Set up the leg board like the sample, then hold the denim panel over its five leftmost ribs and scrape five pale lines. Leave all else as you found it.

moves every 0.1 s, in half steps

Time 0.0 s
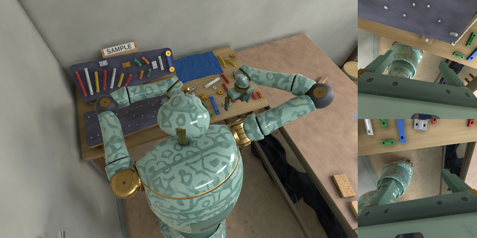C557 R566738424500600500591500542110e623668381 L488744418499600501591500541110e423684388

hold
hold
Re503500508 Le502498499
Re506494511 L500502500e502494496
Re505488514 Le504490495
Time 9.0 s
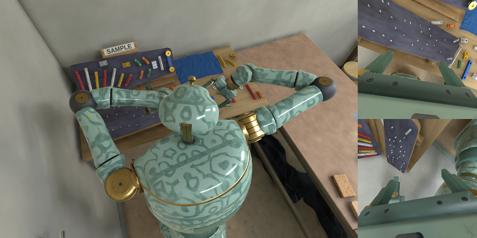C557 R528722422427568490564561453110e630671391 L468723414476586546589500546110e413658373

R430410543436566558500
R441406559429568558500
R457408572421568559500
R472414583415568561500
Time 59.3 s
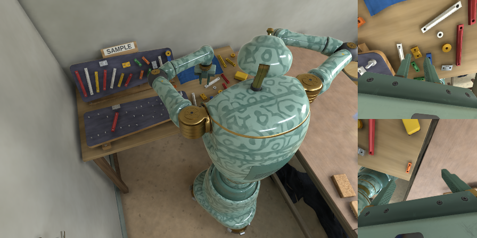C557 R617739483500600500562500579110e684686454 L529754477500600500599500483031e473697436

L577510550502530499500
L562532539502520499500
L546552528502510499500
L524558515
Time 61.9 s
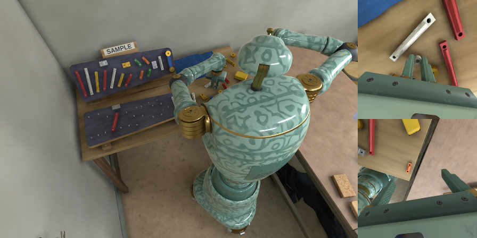C557 R617739483500600500562500579110e684686454 L546774488499600500594501465018e494712439

L500420500
L499412498
L491410492
L481416482500498500500
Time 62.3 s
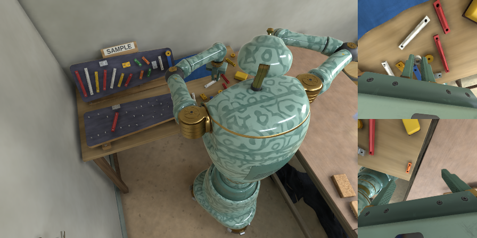C557 R617739483500600500562500579110e684686454 L546758487499600501594501465018e490701442

L462436459500494500500
L440458440497488500500
L428480427497486500500
L421494421497486500500e406494451
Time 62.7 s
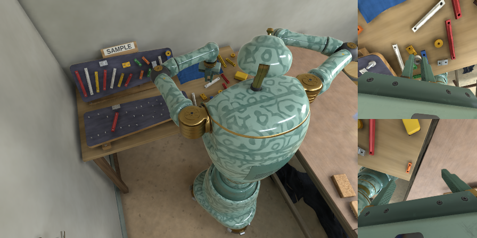C557 R617739483500600500562500579110e684686454 L535748476500600501596501472018e474694437

L419500418497486500500e407500442
L418502417497486500500
L418502417498486501500
L421502417498486501500
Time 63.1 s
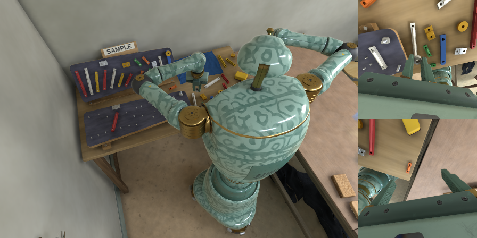C557 R617739483500600500562500579110e684686454 L515748457500600501599500483018e454693423

L422502419497486500500
L427506425497486500500
L448520447
L470534470
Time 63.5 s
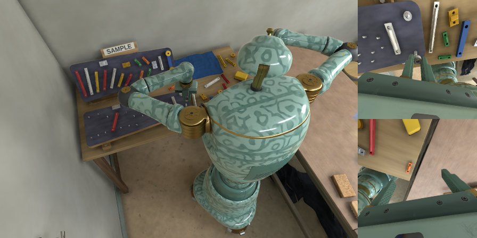C557 R617739483500600500562500579110e684686454 L503750445501600501600499490018e441693406

L489526488
L498510497
hold
hold
hold
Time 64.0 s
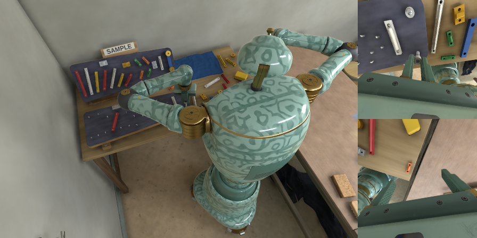C557 R617739483500600500562500579110e684686454 L501753443500600500600500490018e440695405

L500504497
L502508496501498502500
L502510496
L502510499
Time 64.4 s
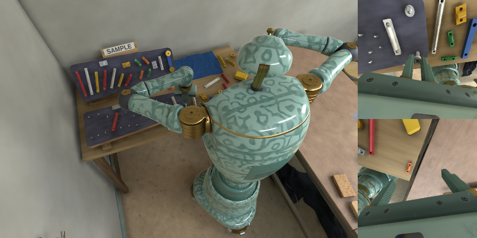C557 R617739483500600500562500579110e684686454 L502755443500600500600500491018e440695405

L502512499
L500512497
L499510498
L500510500
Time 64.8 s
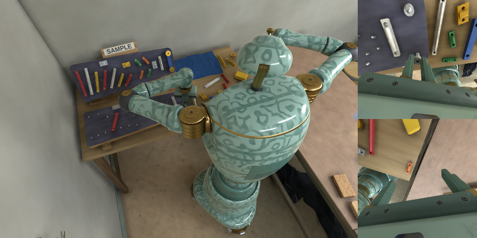C557 R617739483500600500562500579110e684686454 L502757443500600501600500491018e441697404

L500512500e502514499
L499512498e502516496
L499510498
L500510500
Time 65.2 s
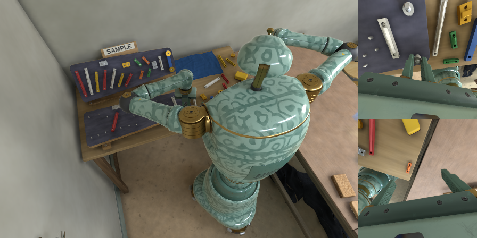C557 R617739483500600500562500579110e684685454 L502760443500600500600500491018e441700404

L500510500
L500510500
L500510497
L500512497
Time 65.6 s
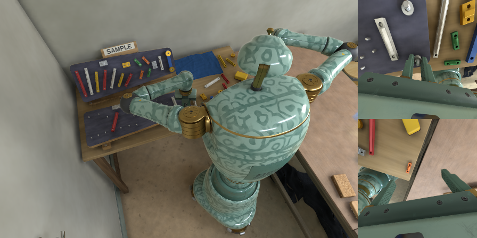C557 R617739483500600500562500579110e684685454 L502763443500600501600500491018e441701404

L500512500
L500508500
hold
L500500497
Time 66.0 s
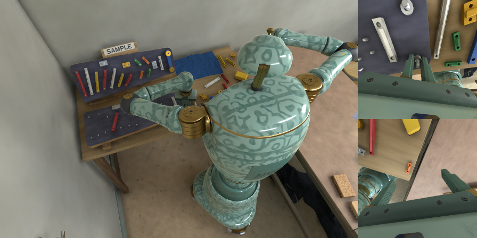C557 R617739483500600500562500579110e684685454 L502764443500600500600500491018e441702404

hold
hold
L500500500500500500514
hold
hold
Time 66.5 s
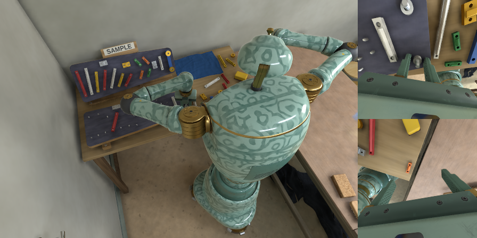C557 R617739483500600500562500579110e684685454 L502764443500600500600501491032e441702404

hold
L500492500
L500472500
L504452505500500500505
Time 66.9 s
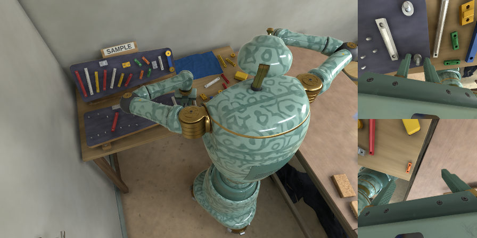C557 R617739483500600500562500579110e684685454 L502762443500600501600501491032e441701404

L514442515500496500500
L526446531500490500500
L542466549499480498500
L549490558497474500500
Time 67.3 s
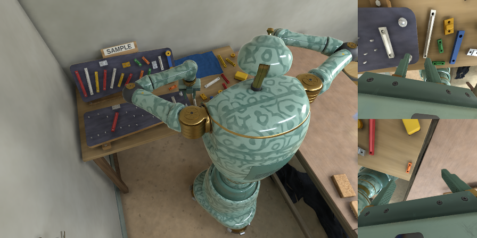C557 R617739483500600500562500579110e684685454 L509751451500600500600500501037e445694412

L545512554500476500500
L533526540502482499500
L517538520502490499500
L505536506
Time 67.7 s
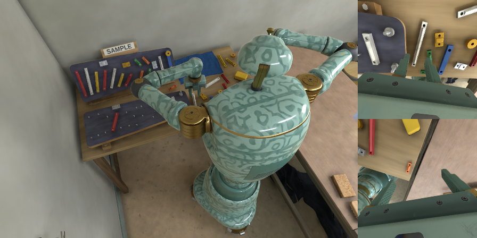C557 R617739483500600500562500579110e684685454 L514758458500600500599500513037e452696421

L502520499
hold
L500500500500500500500
L500498500
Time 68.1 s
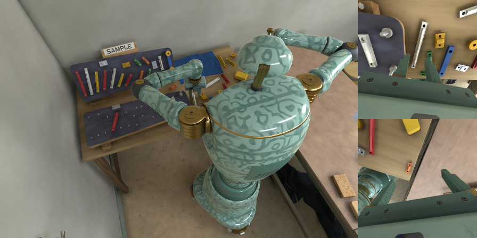C557 R617739483500600500562500579110e684685454 L514759458500600500599500513037e453698421

hold
L499506498500500500490
L500526500
L503542500501502502500
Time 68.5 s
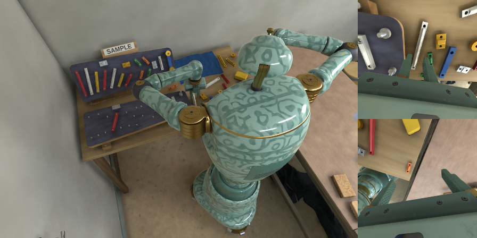C557 R617739483500600500562500579110e684685454 L514763458500600500599500512027e453699421

L503550500
L502550499e507540492
L500546497
L502542499
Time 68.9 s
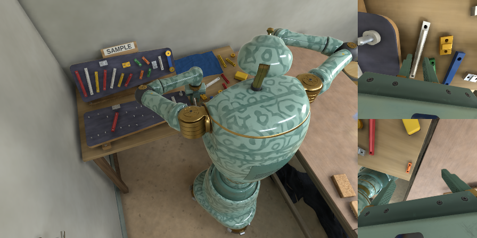C557 R617739483500600500562500579110e684685454 L515773458499600500599501512027e455707420

L500538500
L500528500
L499514498
hold
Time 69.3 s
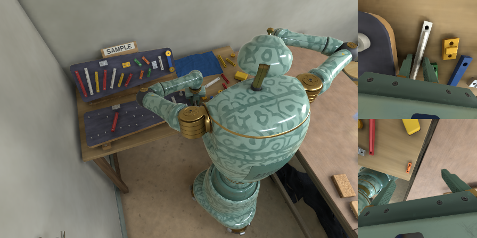C557 R617739483500600500562500579110e684685454 L515778458499600500599501512027e456711419

hold
L500498500500500500474
hold
hold
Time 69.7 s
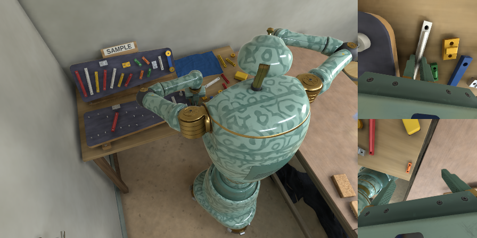C557 R617739483500600500562500579110e684685454 L515778459499600500599501511013e456711419

hold
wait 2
L500474500
L500446500
L499424498
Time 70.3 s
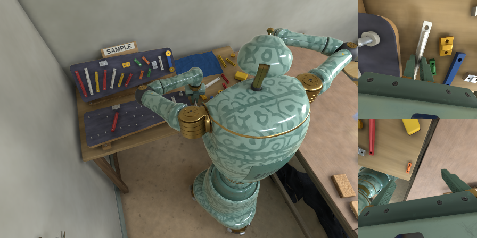C557 R617739483500600500562500579110e684685454 L515771459499600501599501512013e455707419

L498416497
L486416495
L470422490
L444444482
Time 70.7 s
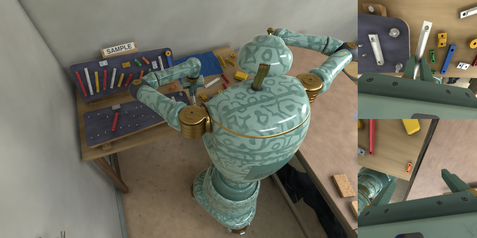C557 R617739483500600500562500579110e684685454 L510754457500600501599500512013e451696419

L419466475
L403486470500498500500
L399496468e447500412
L398500467498498501500e456504411
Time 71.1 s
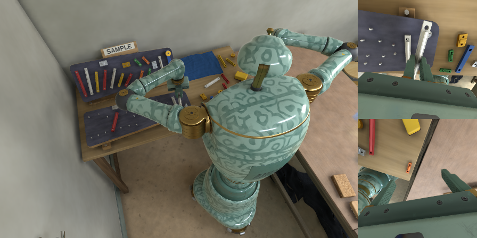C557 R617739483500600500562500579110e684686454 L490751451500600501599500512013e439693402

L396500468498498501500
L396500468
L396500468
L397498469500498503500
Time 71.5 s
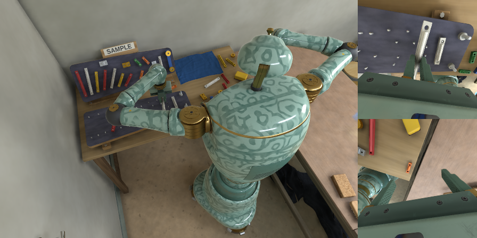C557 R617739483500600500562500579110e684685454 L467751444500600500599500513013e432692383

L397498469
L398500467500498500500
L398500467500498500500
L397498469
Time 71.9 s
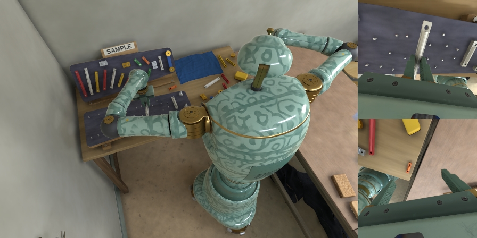C557 R617739483500600500562500579110e684685454 L445751437500600500599500515013e430690368

L397498469500498500500
L397498469
L396500468500498503500
L398500467500498503500
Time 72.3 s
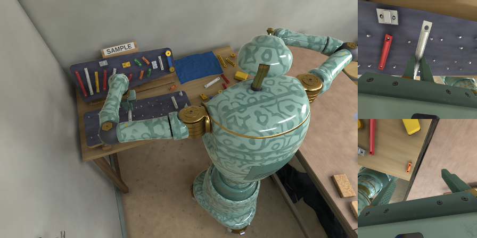C557 R617739483500600500562500579110e684685454 L423751430500600500599500516013e431688359

L399498468
L397498469501498502500
L397500469
L397500469
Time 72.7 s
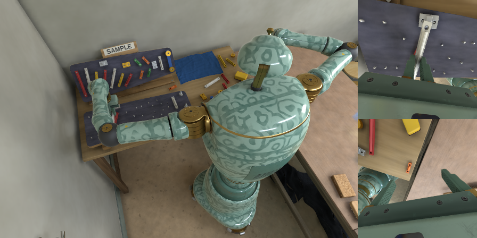C557 R617739483500600500562500579110e684685454 L401751424501600500599499517013e431688358

L400502470498498501500
L407510472
L418520477
L448534484
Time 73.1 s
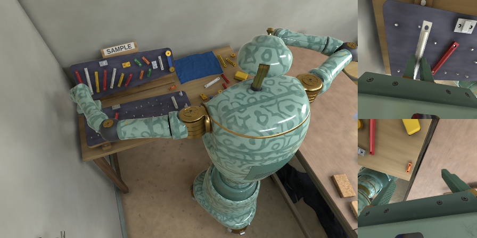C557 R617739483500600500562500579110e684685454 L382754418501600500598499518013e430690364

L478542494
L496528501
L501510502
hold
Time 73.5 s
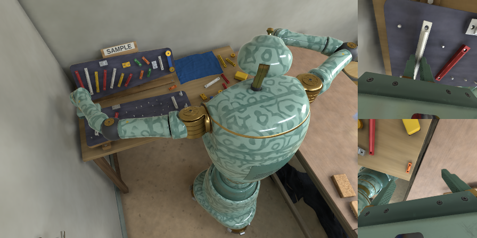C557 R617739483500600500562500579110e684685454 L381759417500600500598500518013e431693366

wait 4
L503498500
hold
hold
hold
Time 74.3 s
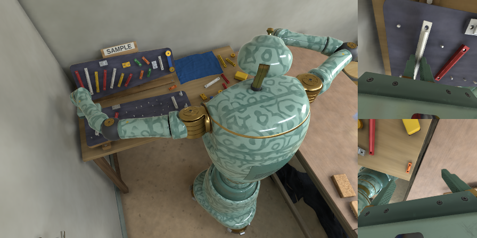C557 R617739483500600500562500579110e684685454 L381759418500600500598500518013e431692366

L500504497
L502510496501498502500
L502514496
L502514496
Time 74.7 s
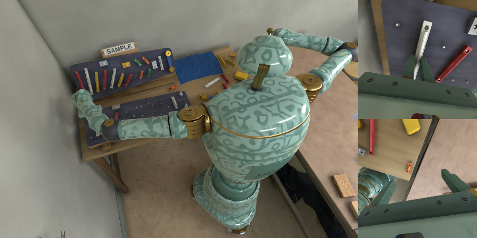C557 R617739483500600500562500579110e684685454 L381762417499600500598501519013e431693365

L502514499
L500514500
hold
L500502500
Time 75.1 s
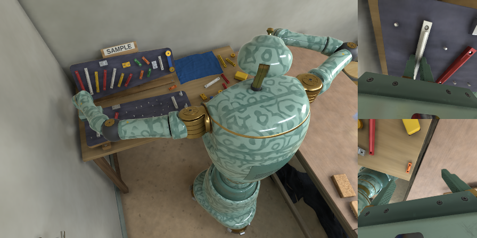C557 R617739483500600500562500579110e684685454 L381764417499600500598501519013e431694366

hold
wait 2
L502500499500500500514
hold
hold
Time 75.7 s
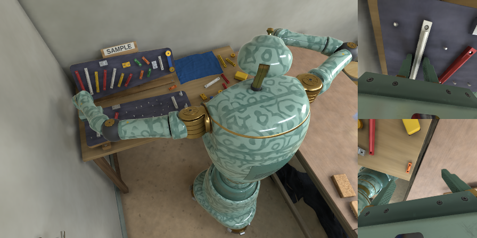C557 R617739483500600500562500579110e684685454 L381764417499600500598501519027e431694366

hold
L500494500
L500472500
L500446500
L500426500
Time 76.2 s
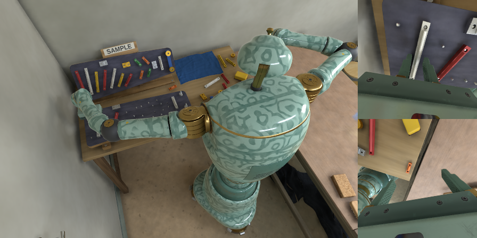C557 R617739483500600500562500579110e684685454 L381758417499600500598501519027e431692365

L499414498
L500410500e500472493
L502410499
L502410499
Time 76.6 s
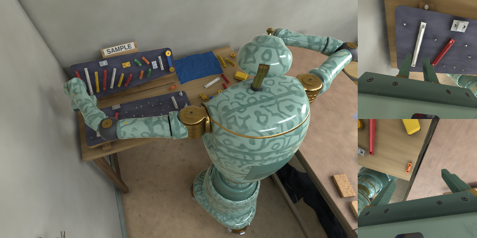C557 R617739483500600500562500579110e684686454 L381740417499600500598501519027e430687363

L502412503500500500509
L514420515500498500500
L525430526499492498500
L537452540499480498500
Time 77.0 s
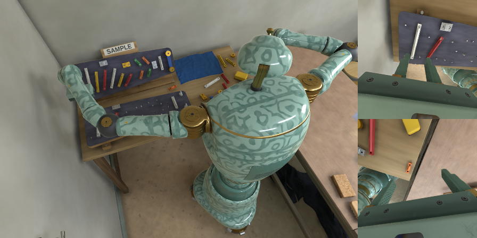C557 R617739483500600500562500579110e684686454 L384722420499600500598500521036e430683366

L546474551500470500500
L554490562500464500500
L561498569499462498500
L567500573499462498500
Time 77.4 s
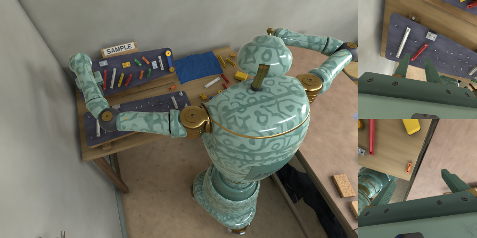C557 R617739483500600500562500579110e684686454 L395719433499600500589501545036e430682372

L567500573502462499500
L567500573502462499500
L565500571500462500500
L567500573500462500500
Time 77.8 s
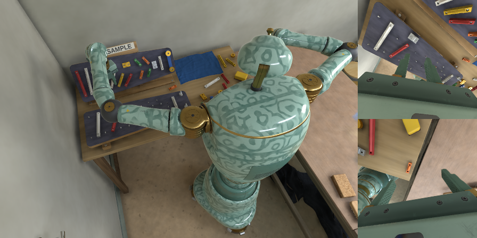C557 R617739483500600500562500579110e684686454 L409719448499600500573501568036e432681382

L567498573502462499500
L567498573502462499500
L564500569500462500500
L558500564500462500500
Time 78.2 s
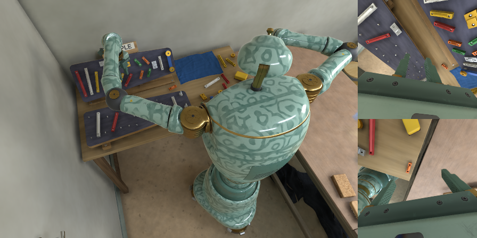C557 R617739483500600500562500579110e684686454 L423719464499600500551501586036e435678394

L551504554502466499500
L536518538502478499500
L520532520
L508524507
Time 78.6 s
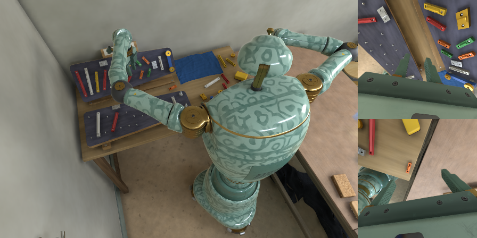C557 R617739483500600500562500579110e684686454 L431723473500600499536501593036e439679402

L501508502
hold
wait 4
L500498497
hold
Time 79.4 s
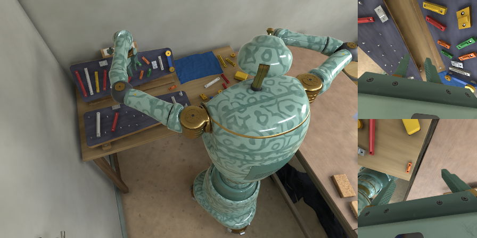C557 R617739483500600500562500579110e684686454 L431724473500600500536500593036e438679402

hold
L499500498
hold
B500500498
B500500491
B500500480
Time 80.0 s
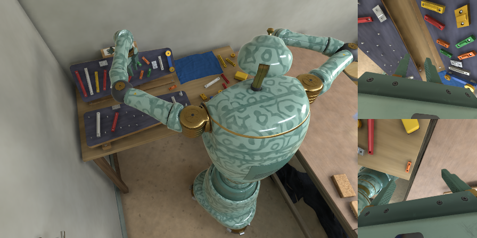C557 R619739483500600500563500578110e685686453 L433724475500600500538500593036e439679403

B500500469
B500500459
B500500450
B500500441
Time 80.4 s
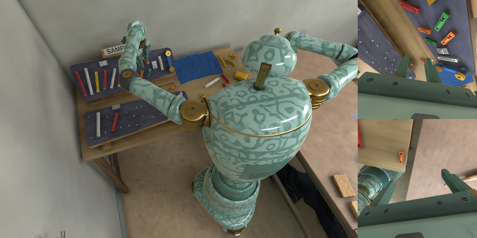C557 R634739475500600500573500569110e694686439 L448724493500600500550500587036e444679418

B500500434
B500500429
B500500425
B500500422
